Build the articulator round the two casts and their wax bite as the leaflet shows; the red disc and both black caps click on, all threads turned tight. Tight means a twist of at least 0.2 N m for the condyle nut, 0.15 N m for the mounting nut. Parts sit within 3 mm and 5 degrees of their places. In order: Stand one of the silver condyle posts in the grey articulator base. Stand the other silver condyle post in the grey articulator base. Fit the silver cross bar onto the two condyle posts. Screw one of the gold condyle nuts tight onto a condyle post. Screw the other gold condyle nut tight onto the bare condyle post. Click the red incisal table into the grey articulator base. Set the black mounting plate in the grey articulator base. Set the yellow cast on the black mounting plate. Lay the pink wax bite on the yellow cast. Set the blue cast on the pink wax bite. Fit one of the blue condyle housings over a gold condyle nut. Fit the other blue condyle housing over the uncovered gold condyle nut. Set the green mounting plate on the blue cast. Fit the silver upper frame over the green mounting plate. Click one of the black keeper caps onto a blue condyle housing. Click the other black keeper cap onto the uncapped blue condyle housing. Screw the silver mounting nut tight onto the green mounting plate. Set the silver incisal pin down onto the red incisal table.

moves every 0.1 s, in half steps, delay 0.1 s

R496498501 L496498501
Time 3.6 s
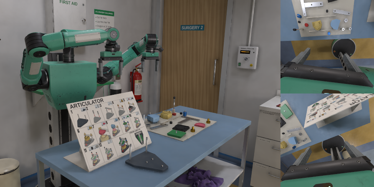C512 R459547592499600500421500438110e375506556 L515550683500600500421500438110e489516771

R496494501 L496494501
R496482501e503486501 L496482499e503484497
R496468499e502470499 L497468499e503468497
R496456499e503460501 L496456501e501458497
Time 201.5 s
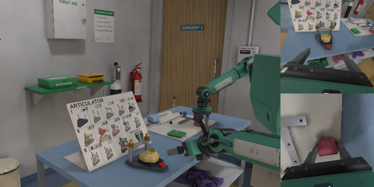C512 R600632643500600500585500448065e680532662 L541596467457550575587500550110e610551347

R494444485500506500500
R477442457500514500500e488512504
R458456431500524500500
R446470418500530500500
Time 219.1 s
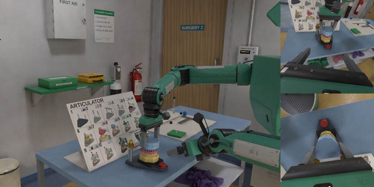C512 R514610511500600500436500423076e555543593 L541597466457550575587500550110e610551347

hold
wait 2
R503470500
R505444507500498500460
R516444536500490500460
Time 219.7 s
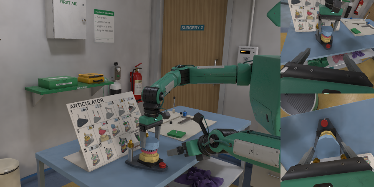C512 R514608511500600500436500423088e555542593 L541597466457550575587500550110e610551347

R527460569500480500460
R535478590500474500479
R538492598500472500500
R537496599500472500500
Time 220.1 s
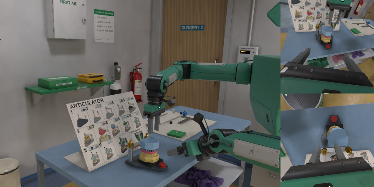C512 R519599523499600500447500415044e560537607 L541597466457550575587500550110e610551347

R538496601502470499500
R539496600500470497500
R539498600500470497500e560490580
R539498602500470500500
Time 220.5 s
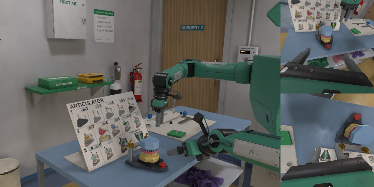C512 R527599545500600500467500406044e572537626 L541597466457550575587500550110e610551347

R541496601500470500500
R541496601502470499500
R539498600502470499500
R538498598500470500500
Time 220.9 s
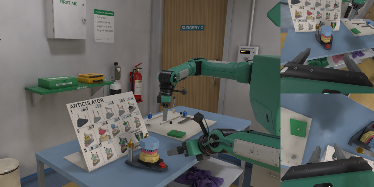C512 R535598568499600500490500400044e588536643 L541596466457550575587500550110e610551347

R537496599500470500500
R538496601502470499500
R539498600502470499500e585496543
R539498600500470500500e588496538
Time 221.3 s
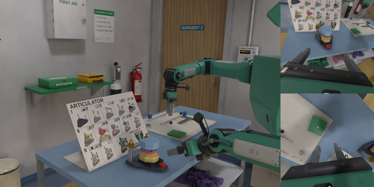C512 R543598589499600500513500401044e608536656 L541596466457550575587500550110e610551347

R539496600500470500500e588500530
R539496600502470499500e586502524
R538496598502470499500e583500519
R538496598500470500500e579500515
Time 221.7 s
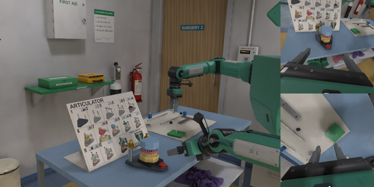C512 R550597609500600500533500406044e629536663 L541597467457550575587500550110e610551347

R539496600500470500500
R538496598502470499500
R538496598502470499500
R538496598500470500500
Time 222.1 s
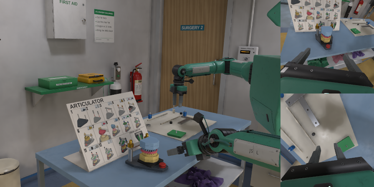C512 R559597631500600500554500416044e647536666 L541596467457550575587500550110e610551347

R539496600500470500500
R539496600502470499500
R538496598503470500500
R538496598501470502500
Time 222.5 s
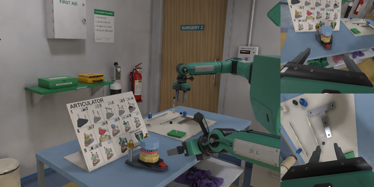C512 R567596653500600499572500430044e660536665 L541596467457550575587500550110e610551347

R540496597500470500500e532504497
R540496597502470499500e525506497
R537496596502470499500e518504497
R536500592500472500500e512502499
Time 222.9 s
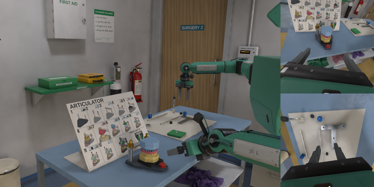C512 R576596678500600500587500451044e668536664 L541597467457550575587500550110e610552347

R534508582501474502500e506502498 Le500502503
R526526560503482500500
R514544534503490500500
R507558513502494499500
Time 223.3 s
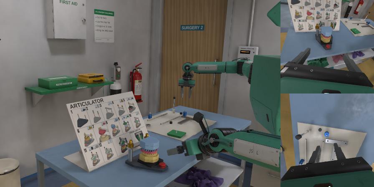C512 R583599696500600500595500468044e670536664 L541596467457550575587500550110e610551347

R501558502
R500552497
R502542499
R503522498
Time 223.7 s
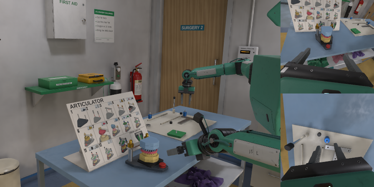C512 R583612698501600500596499471044e667536664 L541597467457550575587500550110e610552347

hold
hold
R502496499
R502500499
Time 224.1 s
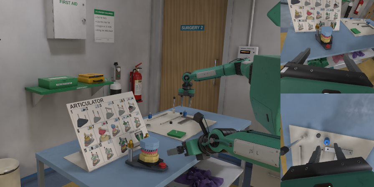C512 R583615698500600500596500470044e667536665 L541596467457550575587500550110e610552347

R500516500
R500532500
R500534497
R500530497
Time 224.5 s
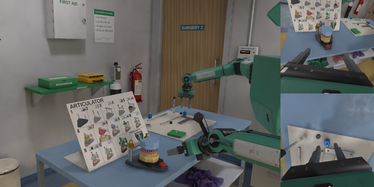C512 R583619698500600500595500470044e665536665 L541596467457550575587500550110e610552347

R502528499
R502528499
R502528499
R502524499
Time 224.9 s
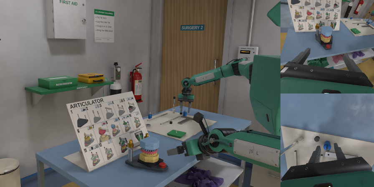C512 R583626698500600500595500470044e663536665 L541596467457550575587500550110e610552347

R500512497
hold
hold
R503496500501500502460
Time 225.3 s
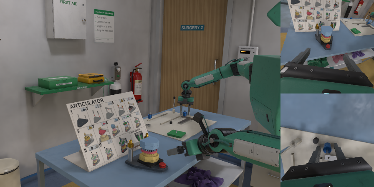C512 R583630698500600500596500470044e661537665 L541596467457550575587500550110e610552347

R502498499500500500460
R502498499500500500462
hold
hold
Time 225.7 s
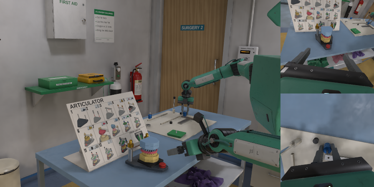C512 R583630698500600500596500470025e662537665 L541596467457550575587500550110e610552347

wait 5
R502498496
R501498494
hold
hold
hold
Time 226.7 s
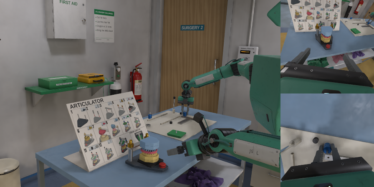C512 R583630697500600500595500470025e662537665 L541596467457550575587500550110e610552347

R503468498
R501440494
R493428476500496500500
R480434455500492500500
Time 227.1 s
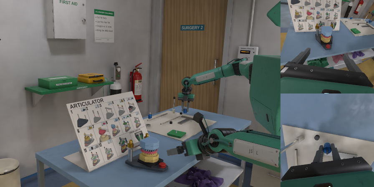C512 R583622697500600500596500471025e664536665 L541596467457550575587500550110e610552347

R467454430500488500500
R459476411500486500500
R456486404500484500500
R456488404499482498500
